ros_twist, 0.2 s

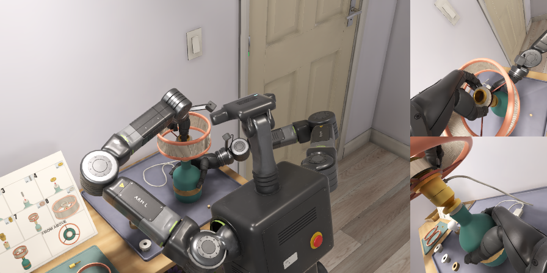R 487 -35 835, -23 91 -34, 97 25 1, 96, tips 15 -10 123, 21 105 124, 5 98 126, -13 100 122, -27 97 106. L 487 -41 1008, 0 1 -100, -80 60 0, 45, tips 15 -15 125, 24 -75 125, 7 -75 126, -10 -40 60, -21 -40 55. Base. Camera -535 694 1910, 63 -51 -58, -65 -76 -3

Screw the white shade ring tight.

right_twist: {linear: {x: 0.000, y: 0.000, z: 0.000}, angular: {x: 0.00, y: 0.00, z: 0.00}}
right_gripper: {position: 0.082}
right_thumb: {thumb_x: 0.000, thumb_y: 0.000, thumb_z: 0.000}
right_index: {index_x: 0.000, index_y: -0.006, index_z: 0.005}
right_middle: {middle_x: 0.000, middle_y: 0.000, middle_z: 0.000}
right_ring: {ring_x: 0.006, ring_y: -0.007, ring_z: 0.003}
right_little: {little_x: 0.000, little_y: 0.000, little_z: 0.000}
left_twist: {linear: {x: -0.002, y: -0.001, z: 0.000}, angular: {x: 0.00, y: 0.00, z: -1.98}}
left_gripper: {position: 0.030}
left_thumb: {thumb_x: 0.000, thumb_y: 0.000, thumb_z: 0.000}
left_index: {index_x: 0.000, index_y: 0.000, index_z: 0.000}
left_middle: {middle_x: 0.000, middle_y: 0.000, middle_z: 0.000}
left_ring: {ring_x: 0.000, ring_y: -0.005, ring_z: -0.008}
left_little: {little_x: 0.000, little_y: -0.003, little_z: -0.007}
cmd_vel: {linear: {x: 0.000, y: 0.000}, angular: {z: 0.00}}
